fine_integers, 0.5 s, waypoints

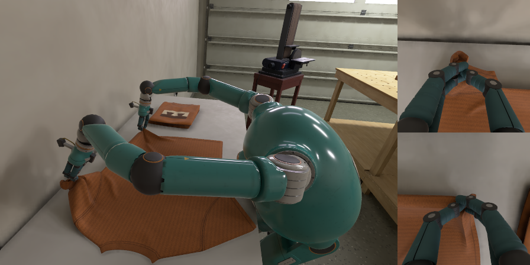R 689 -303 65, 21 0 -98, 0 -100 0, 0, tips 0 -4 144, 12 -6 142, -12 8 146. L 758 158 107, 48 4 -88, 0 -100 -4, 0, tips 0 1 144, 12 0 146, -12 0 145. Base. Camera 259 672 622, 10 -87 -49, -99 -14 4
68894,-30295,6473,31214,-53,3376,0,0,-439,14378,1152,-647,14246,-1151,819,14574,75825,15794,10700,-30009,157,-7712,0,0,97,14371,1151,41,14612,-1152,-19,14538,0,0,0

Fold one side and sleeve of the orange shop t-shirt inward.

67629,-30390,7714,31120,-66,4100,51,0,1923,12840,1152,-1878,13465,-1152,-1191,13565,73244,15754,12950,-30271,0,-8159,0,0,-842,13860,1151,998,14095,-1151,756,14141,-1,0,0
